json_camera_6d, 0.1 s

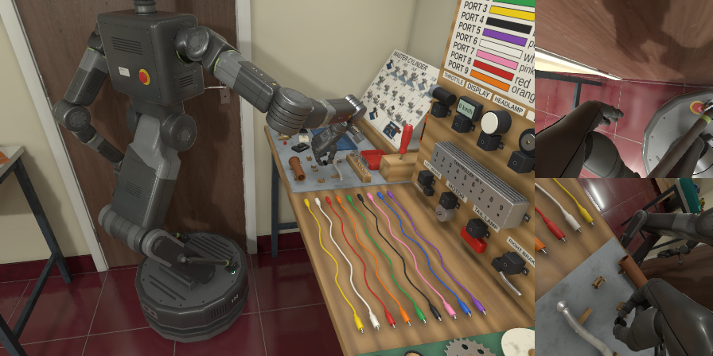R 206 -58 1238, 19 60 78, -95 30 -1, 2, tips 15 34 125, 16 60 126, 6 42 66, -9 39 58, -21 39 54. L -609 130 1579, 39 92 10, 71 -23 -67, 96, tips 15 12 123, 21 -106 124, 4 -106 125, -13 -107 122, -28 -104 102. Base. Camera 1484, 0 -84 -54
{"right": {"position": [0.206, -0.058, 1.238], "rotation": [0.239, 0.740, -0.628, -0.953, 0.302, -0.006], "gripper": 0.002, "thumb": [0.015, 0.034, 0.125], "index": [0.016, 0.060, 0.126], "middle": [0.006, 0.042, 0.066], "ring": [-0.009, 0.039, 0.058], "little": [-0.021, 0.039, 0.054]}, "left": {"position": [-0.609, 0.130, 1.579], "rotation": [0.587, -0.331, 0.739, 0.711, -0.225, -0.666], "gripper": 0.096, "thumb": [0.015, 0.012, 0.123], "index": [0.021, -0.106, 0.124], "middle": [0.004, -0.106, 0.125], "ring": [-0.013, -0.107, 0.122], "little": [-0.028, -0.104, 0.102]}, "base": [0.000, 0.000, 0.000]}

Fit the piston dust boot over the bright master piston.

{"right": {"position": [0.213, -0.090, 1.247], "rotation": [0.320, 0.691, -0.648, -0.801, 0.563, 0.205], "gripper": 0.000, "thumb": [0.015, 0.039, 0.123], "index": [0.017, 0.055, 0.125], "middle": [0.006, 0.042, 0.066], "ring": [-0.009, 0.039, 0.058], "little": [-0.021, 0.039, 0.054]}, "left": {"position": [-0.610, 0.130, 1.579], "rotation": [0.587, -0.331, 0.739, 0.711, -0.226, -0.666], "gripper": 0.096, "thumb": [0.015, 0.012, 0.123], "index": [0.021, -0.106, 0.124], "middle": [0.004, -0.106, 0.125], "ring": [-0.013, -0.107, 0.122], "little": [-0.028, -0.104, 0.102]}, "base": [0.000, 0.000, 0.000]}
